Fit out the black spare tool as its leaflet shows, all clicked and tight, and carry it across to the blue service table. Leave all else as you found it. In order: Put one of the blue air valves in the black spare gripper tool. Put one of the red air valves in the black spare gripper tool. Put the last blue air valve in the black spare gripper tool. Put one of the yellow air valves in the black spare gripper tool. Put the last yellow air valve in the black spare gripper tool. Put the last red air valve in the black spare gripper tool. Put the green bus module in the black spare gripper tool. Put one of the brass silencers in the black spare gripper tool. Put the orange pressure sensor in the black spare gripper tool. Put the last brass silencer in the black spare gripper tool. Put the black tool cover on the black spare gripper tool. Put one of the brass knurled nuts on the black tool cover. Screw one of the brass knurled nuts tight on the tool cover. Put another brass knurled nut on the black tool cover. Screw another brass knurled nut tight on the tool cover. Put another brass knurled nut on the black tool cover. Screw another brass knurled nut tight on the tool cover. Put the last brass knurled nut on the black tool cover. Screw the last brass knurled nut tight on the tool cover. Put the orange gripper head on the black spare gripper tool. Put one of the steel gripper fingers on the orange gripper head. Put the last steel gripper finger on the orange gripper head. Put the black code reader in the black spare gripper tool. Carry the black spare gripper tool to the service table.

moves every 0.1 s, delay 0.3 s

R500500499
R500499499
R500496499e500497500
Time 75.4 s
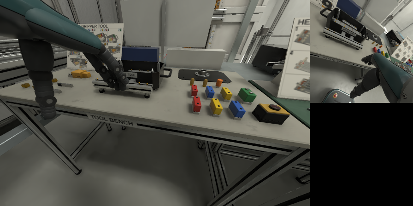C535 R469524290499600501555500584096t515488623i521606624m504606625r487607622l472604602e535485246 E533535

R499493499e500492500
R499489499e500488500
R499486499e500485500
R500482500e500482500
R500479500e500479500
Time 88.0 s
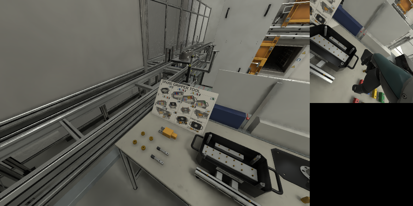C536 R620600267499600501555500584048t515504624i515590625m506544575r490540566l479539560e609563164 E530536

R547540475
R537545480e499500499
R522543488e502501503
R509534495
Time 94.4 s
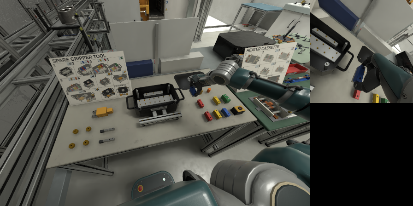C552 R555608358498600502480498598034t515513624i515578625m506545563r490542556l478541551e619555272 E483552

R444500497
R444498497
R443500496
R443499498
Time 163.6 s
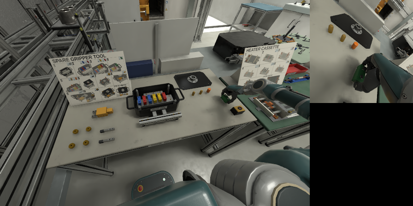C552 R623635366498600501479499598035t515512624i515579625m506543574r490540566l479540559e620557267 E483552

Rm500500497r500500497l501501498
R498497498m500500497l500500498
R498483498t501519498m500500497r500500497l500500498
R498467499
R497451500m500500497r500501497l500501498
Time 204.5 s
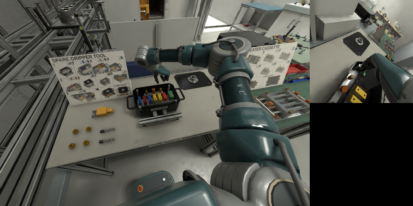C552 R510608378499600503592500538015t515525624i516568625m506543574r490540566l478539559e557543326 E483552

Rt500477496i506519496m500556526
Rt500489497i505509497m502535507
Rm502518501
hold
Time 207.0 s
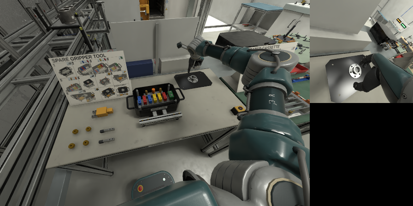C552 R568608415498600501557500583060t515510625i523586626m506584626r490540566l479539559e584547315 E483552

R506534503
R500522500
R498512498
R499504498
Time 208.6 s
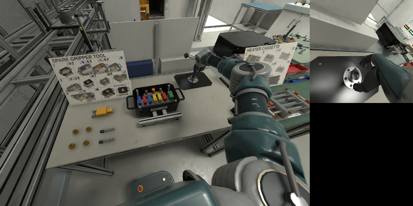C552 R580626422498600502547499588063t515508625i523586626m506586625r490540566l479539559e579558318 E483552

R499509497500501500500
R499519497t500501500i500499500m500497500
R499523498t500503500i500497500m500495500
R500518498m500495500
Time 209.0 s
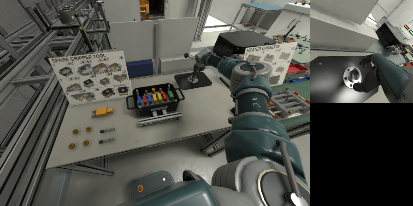C552 R580626422498600502547499588063t515508625i523586626m506586625r490540566l479539559e580557318 E483552

R499511498t500503500i500497500m500495500
R499504497t500503500i500496500m500495500
Ri500496500m500495500
R499500497t500503500i500495500m500495500
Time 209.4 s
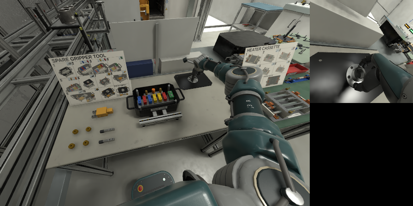C552 R580634422498600502548500588057t515510625i523583626m506581626r490540566l479539559e577562319 E483552

R499500498t500503500i500495500m500495500
Rt500504500i500494500m500499500
Rt500504499i500494499
Rt500505499i500496499
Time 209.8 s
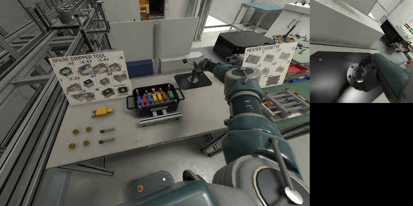C552 R580635422498600502548499588048t515513625i523578626m506575626r490540566l479539559e577563319 E483552

Rt500501499i500498499m500498499
Rt501514498i499492499m500492498r500500499l500500499
Rt502527494i499485497m500486496r500500497l500500497
Rt503535490i498480495m500482494
R499497497r500500497l501500497
R499496497t503532491r500500497
R499492498t502526493i498484496m500485495l501501498
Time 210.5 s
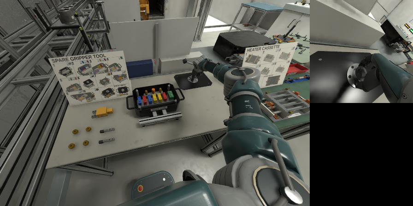C552 R580636422498600502548499588040t515518624i524573625m506574625r490540565l479539558e577563319 E483552

R499481498t502530492i498483496m500484495r500500497l500500498
R499466498t503534489i498482495m499483494l500500498
R499450498t503536489i497481495m499482494r500501497l500500498
R498439497i497481495l500501498
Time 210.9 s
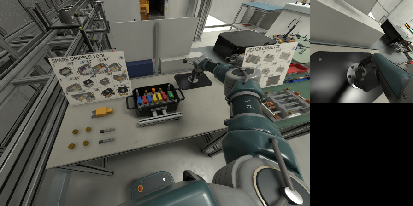C552 R580635421498600501548500588040t515518624i524572625m506573625r490540561l479540555e577563318 E483552

R493437494r500501498e506471498
R486442489t503536488r500501498l500501499
R473458478
R462474469
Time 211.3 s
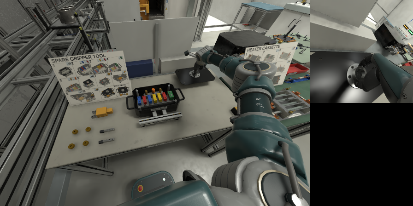C552 R580619421498600502548499588039t515518625i524572625m505573625r490541558l479540552e581555316 E483552

R455489463r499502499l500501499
R454495462e508494494
R452497462e503492497
R452498462
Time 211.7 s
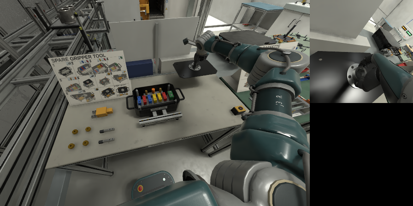C552 R570602414498600502547499588039t515518624i524572626m505573626r490542556l478541551e588545312 E483552

R452498462
R453498462
R452497462e491495506
R452497462e486493509
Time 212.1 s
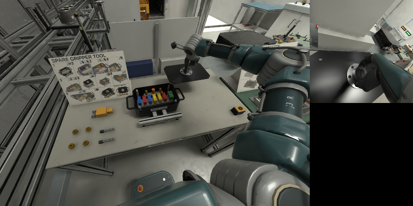C552 R552601399498600502547499588039t515518624i524572626m505573626r490543555l478542551e591542309 E483552

R452497462e484493510
R453498462e481496512
R453498462e478496513
R453498462e475496514
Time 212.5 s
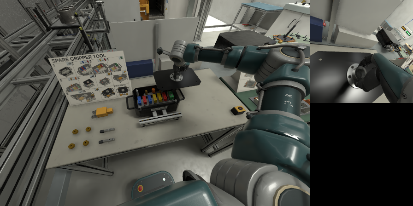C552 R533601385498600502547499588039t515518624i524572626m505573626r490543555l478542551e588541311 E483552

R454501463e471498515
R458504466e471499514
R471511476e477504511
R485515487e486507507
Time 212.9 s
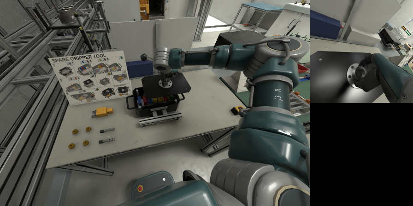C552 R514602370498600502547499588039t515518624i524572626m505573626r490543555l478542551e580539316 E483552

R496512495e496506503
R499505497e499503501
R499499498e500501500
Re500501500
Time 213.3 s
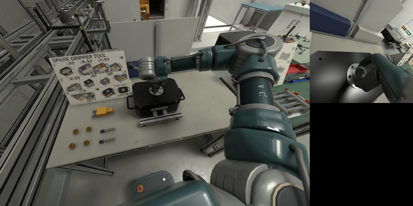C552 R502606360499600502548499588039t515518624i524572626m505573626r490543555l478542551e571540321 E483552

R499497499
hold
hold
hold
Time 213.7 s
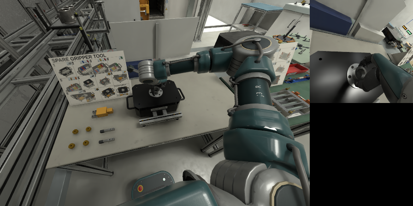C552 R502609360498600501547500588039t515518624i524572626m505573626r490543555l478542551e570541322 E483552

hold
hold
hold
R500498499
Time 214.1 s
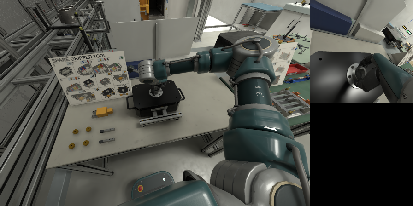C552 R502609360498600501547500588039t515518624i524572626m505573626r490543555l478542551e570541321 E483552

Rt502535488
hold
R499496499
hold
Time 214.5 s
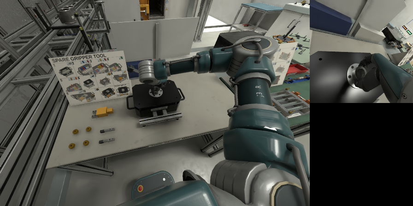C552 R502609360498600501547500588039t515518624i524572626m505573626r490543555l478542551e570541321 E483552

R498498498
R498501497500500501500
R499503497
R499504498
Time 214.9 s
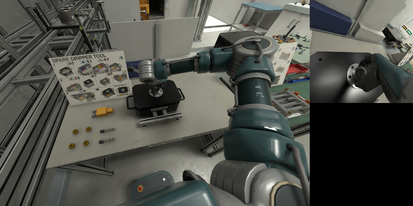C552 R502609360498600501547500588039t515518624i524572626m505573626r490543555l478542551e570541321 E483552

R499504498
R499504499
R499503499
R499504498
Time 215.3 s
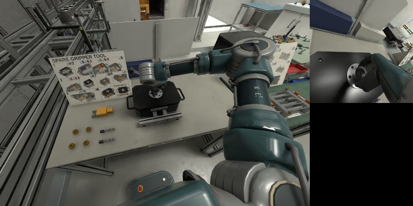C552 R502611360497600501547500588039t515518624i524572626m505573626r490543555l478542551e570542322 E483552

R499502498
hold
hold
hold
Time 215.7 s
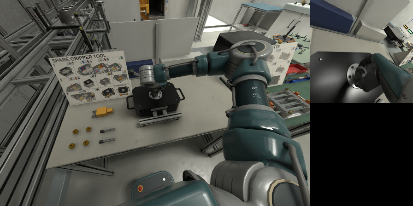C552 R502614359497600501547500588039t515518624i524572626m505573626r490543555l478542551e570543322 E483552

R500499499
R500500499
R500501498
R500502498e499499500
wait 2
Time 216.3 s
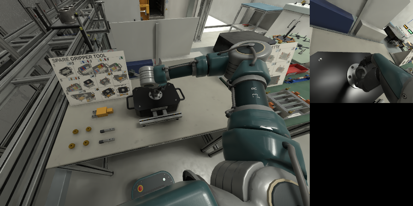C552 R502614360497600501547500588039t515518624i524572626m505573626r490543555l478542551e570544322 E483552

hold
R499503498t501519496i499490498m501491497
R499502498t500501500i500500501m500499500
R500500498t500499500i500501500m500501500
Rt500499500i500501500m499501500
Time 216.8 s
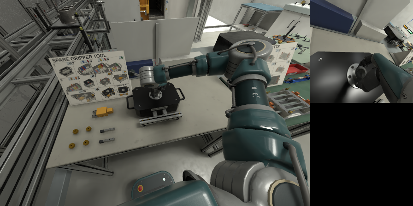C552 R502614360497600502548500588040t515518624i524572626m506573625r490543555l478542551e569543323 E483552

R500499498t500499500i500502499m500502500
R499497498t500498500i500503500m500502500
R499495499t500493500i499508500m500508500r500498504l500498503
R499493499t500491500i499510500m501510500l500499503
R500488499t500494500r500498507l501498506
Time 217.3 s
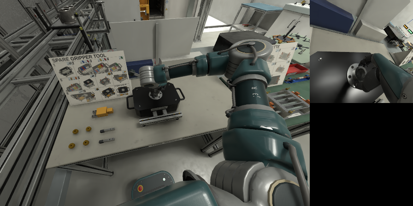C552 R502614360497600501547500588045t515515624i524575626m505576626r490543555l478542551e569543322 E483552

R500482498t500498500i500503500l501500503
R500475496m500501500r500500504l500500503
R500471493r500500502l500500502e503486496
R501474488r500500502e505486495
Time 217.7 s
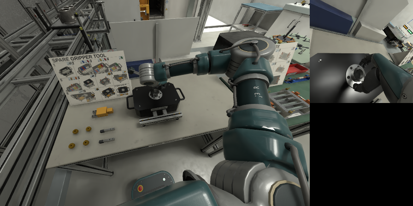C552 R502611360497600501547500588063t515508624i523585626m506585626r490541562l478540556e570542322 E483552

R502481486r500500502
R502490489l501500501
hold
Rl500499501
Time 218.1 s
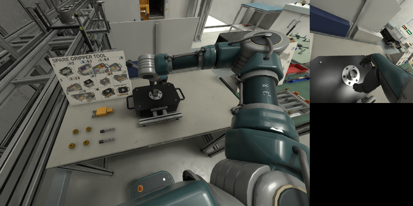C552 R502600357497600501547500588063t515508624i523585626m506586626r490541565l478540558e572537320 E483552

Rl500499501
B499500500
B491503504
B477508510
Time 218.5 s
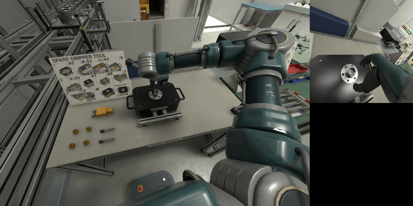C552 R503599355497600501547500588063t515508624i523585626m506586626r490541566l478539559e573536320 E483552

B461514518
B451518522
B448519523
B454518520
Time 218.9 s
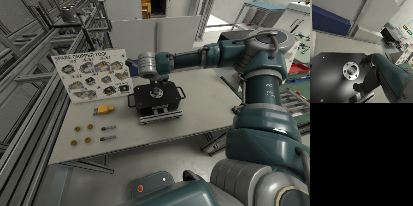C553 R503599354497600501547501588063t515508624i523585626m506586626r490541566l478539560e573536319 E483552

B465513516
B482507509
hold
hold
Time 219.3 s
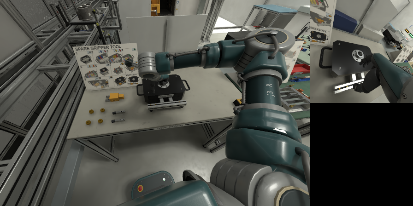C552 R503598355497600502547500588062t515508624i523585626m506586626r490541566l478539560e574536323 E483552

hold
hold
hold
hold
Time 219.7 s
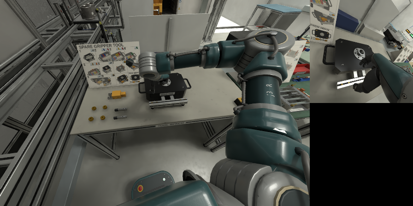C552 R503599356497600501547500588062t515508624i523585626m506586626r490541566l478539560e573536319 E483552

hold
hold
hold
hold
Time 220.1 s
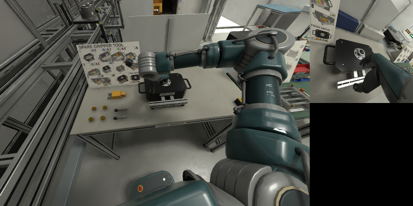C552 R503599355497600501547500588062t515508624i523585626m506586626r490541566l478539560e573536320 E483552

Ri500501500
Rt500497500i499504500m500492498
Rt500491501i496511501m499473486
Rt500484500i494517499m499464468
Rt500484498i493515497m500470457
Rm501485465
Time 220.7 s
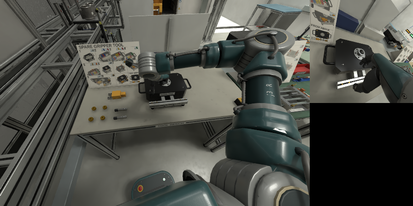C552 R503599355497600501547500588063t515506624i523588626m506580624r490541566l478539560e573536320 E483552

hold
hold
Rm500500498
hold
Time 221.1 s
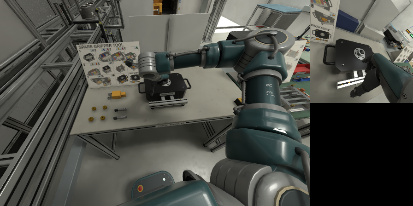C552 R503599355497600501547500588069t515489623i515603625m506544578r490541566l478539560e573536320 E483552

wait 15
R484501498500495500500t500509502i500497501
R467502497500490500500t500514502i500492501
R452503496501485500500t500516501i500488501
R446504495501483500500t500512500e463499511
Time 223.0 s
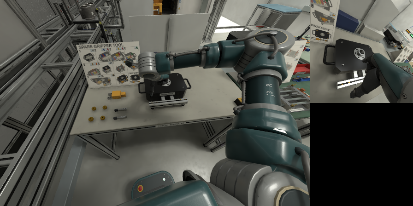C552 R503599355497600501547500588070t515488623i515603624m506543574r490541566l478539560e573536320 E483552

R443504495501482500500t500510500i500495499e461499510
R443503495500482500500t500512500i500494499e460500508
R443504495500482500500t500511500i500491499
R443504495501482500500t500503500i500490500
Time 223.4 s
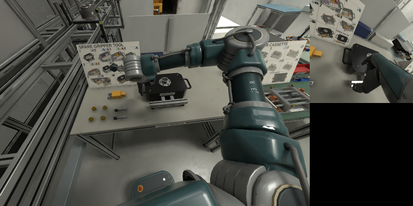C552 R483600354498600501527500596045t515506624i515590626m506543574r490541566l478539560e561536324 E483552

R443504495501482500500t500502500i500490500
R444504495501482500500t500501500i500495500e461504501
R444504495501482501500t500502500i500496500
R443504495501481501500t500503499i500495499
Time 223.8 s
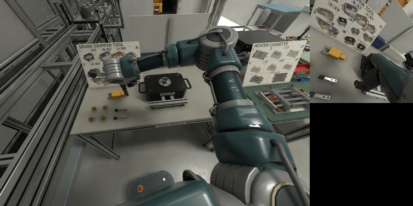C552 R460602352498600501502499600031t515516625i515580626m506543574r490541566l478539560e544537327 E483552

R443505495500481500500t501512498i501486498m500500498r500500498l501500498
R446509496500482500500t500501500i500501500m500500501r500499500l501500500e461510494
R452517496501484501500i499504501m500500501r500500501e466515494
R461527496501486501500i499507501r500500501l500500501e470520494
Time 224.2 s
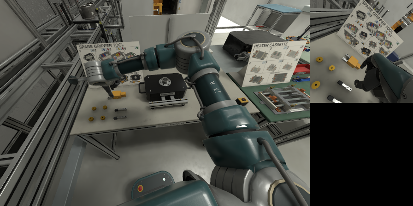C552 R437604351498600501476499597024t515519624i515573625m506543574r490541566l478539559e529539327 E483552

R474539497501491501500
R487545498
R496541499
R500530499
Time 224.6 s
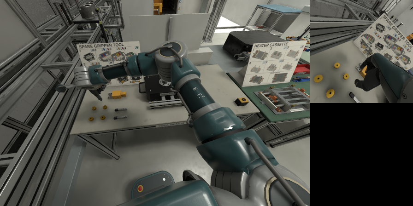C552 R419612350499600501456499590024t515520624i515574626m506543574r490540566l479539559e514545324 E483552

R500516499
R501507499
hold
R500501499
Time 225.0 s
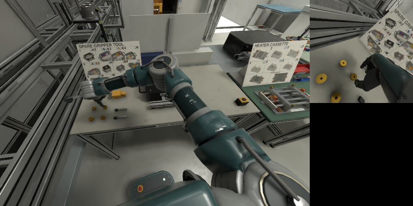C552 R417626349498600501455498589025t515519624i515575626m506543574r490540566l479539560e510555323 E483552

hold
R500500499
hold
hold
